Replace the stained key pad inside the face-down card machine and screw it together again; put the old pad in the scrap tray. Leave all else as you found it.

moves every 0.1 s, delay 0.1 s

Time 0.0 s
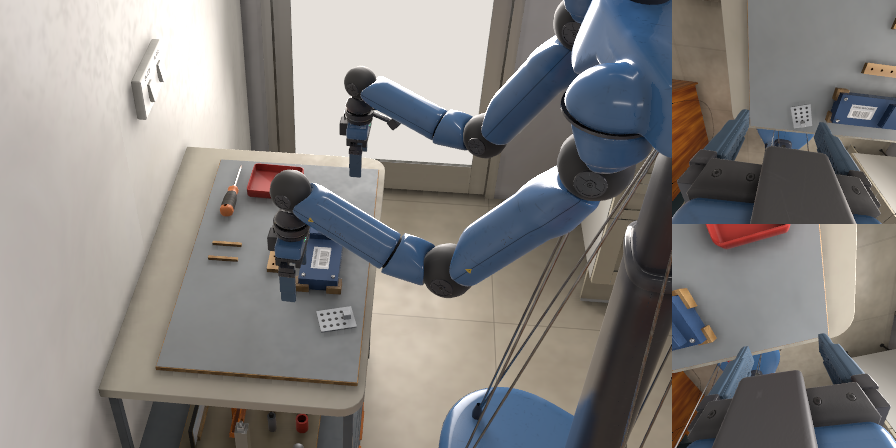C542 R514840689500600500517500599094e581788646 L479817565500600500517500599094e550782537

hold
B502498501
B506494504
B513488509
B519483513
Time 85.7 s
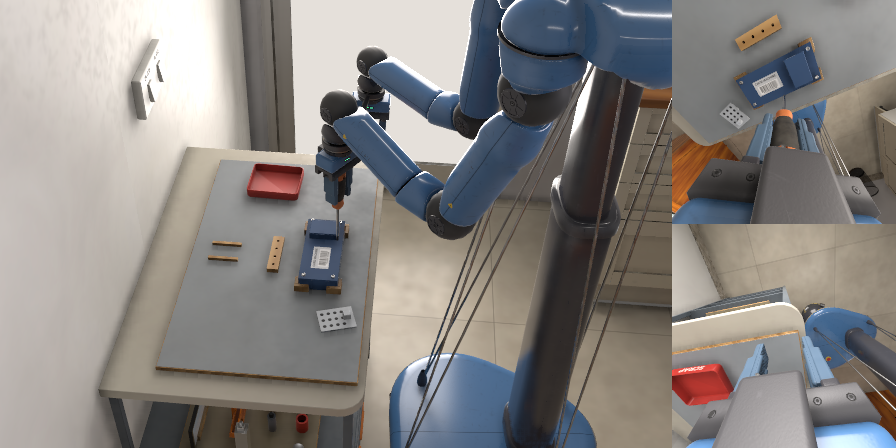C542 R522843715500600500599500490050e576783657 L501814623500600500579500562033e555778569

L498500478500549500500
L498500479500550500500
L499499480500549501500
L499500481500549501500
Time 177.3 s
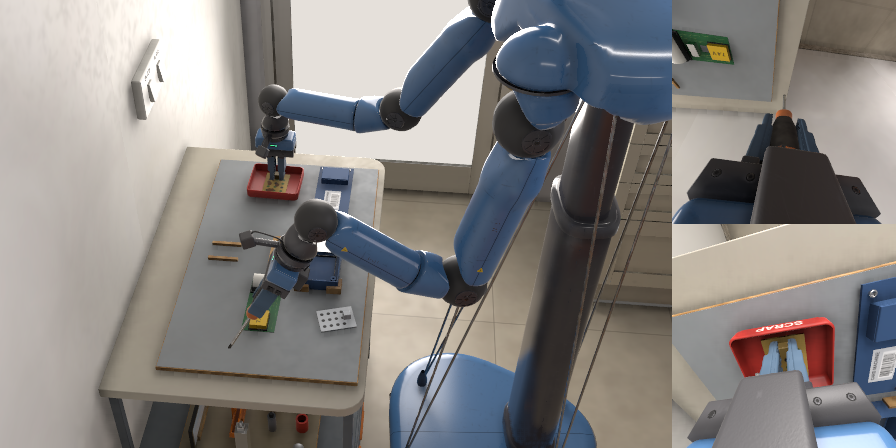C542 R463859698500600500599500487013e537787671 L463806537452588496488489401032e558797546

hold
hold
hold
hold
R500495500
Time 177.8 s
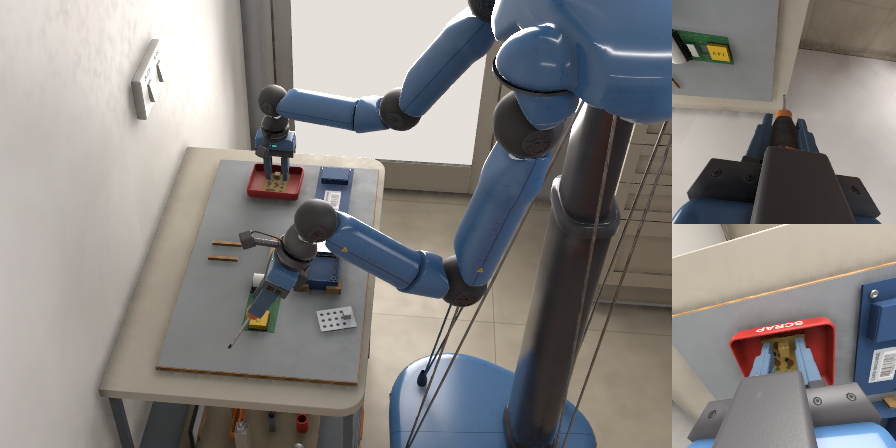C542 R463859698500600500599500487032e537787671 L463806537452588496488489401032e558797546

R500486500
R502481496500496500500
R505481489500487500500
R507486483500479500500
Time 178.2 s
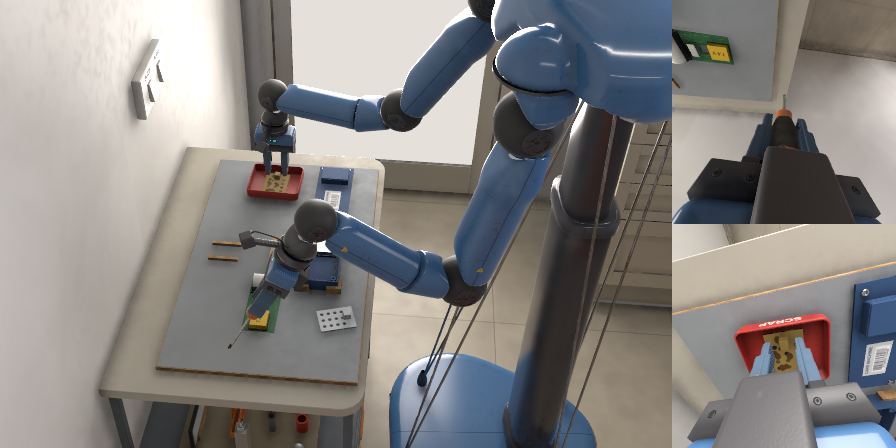C542 R463853697500600500600500492032e539789669 L463806538452588496488489401032e558797546

R509493477500472500500
R509498474500468500500
R510500473500467499500
R510500473500468499500
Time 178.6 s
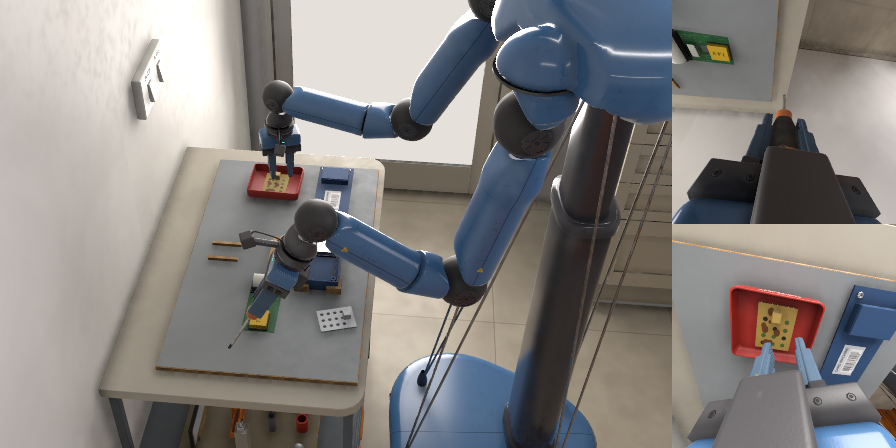C542 R467851687500600500593500535032e545792664 L463806537452588496488489401032e558797546

R510500474500468500500
R510501474499467500500
R510500474499467500500
R510499473500467500500
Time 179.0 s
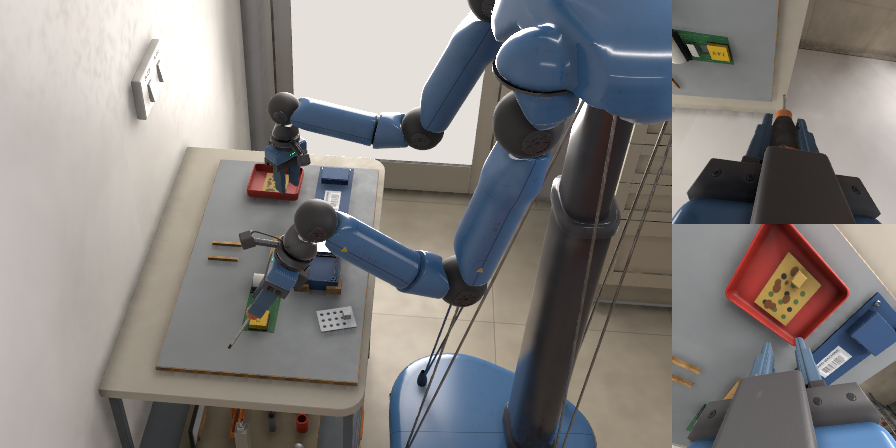C542 R472851673500600500560500580032e551794660 L463806537452588496488489401032e558797546

R511500473500468500500
R510500474500468500500
R510500474500467500500
R510500473500467500500
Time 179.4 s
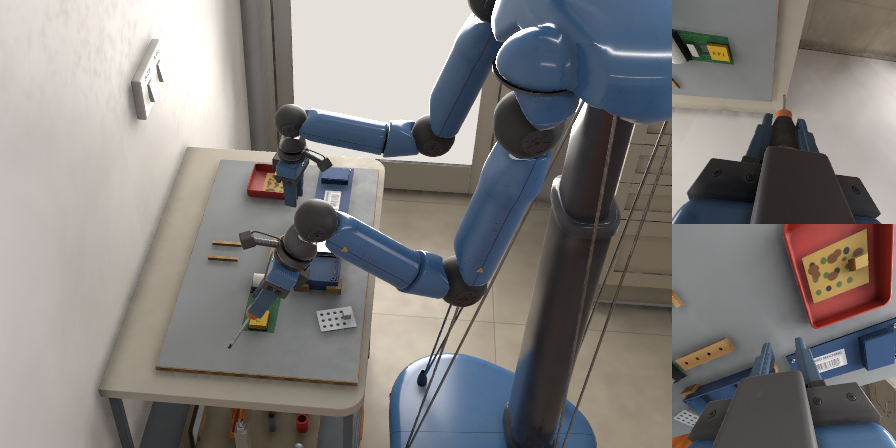C542 R476851663500600500519500598032e556796657 L463806537452588496488489401032e558797546

R510500473500468499500
R509499474499468500500
R510500474499468500500
R510500474500467500500
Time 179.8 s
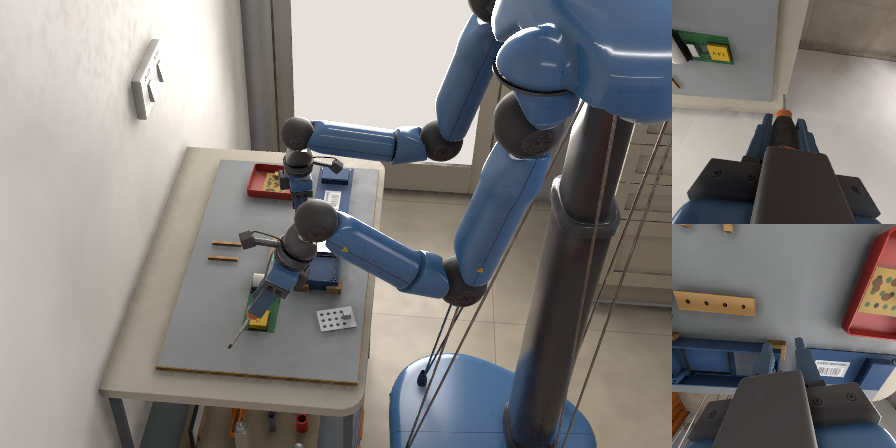C542 R480851651500600500469500595032e560797654 L463806537452588496488489401032e558797546

R510500474500467500500
R510500473500468500500
R510500473500468500500
R510500474500467499500
